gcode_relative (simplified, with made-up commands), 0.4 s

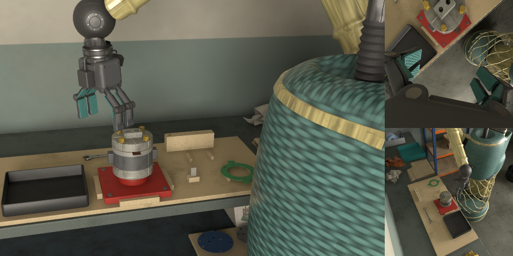R 587 110 242, -3 -5 -100, -99 -10 4, 112. Base. Camera -247 658 642, 66 -65 -38, -69 -72 3

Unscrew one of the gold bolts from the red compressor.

G91 G1 X20.6 Y-30.4 Z6.5 A1.7 B-0.9 C-17.3 S111.9
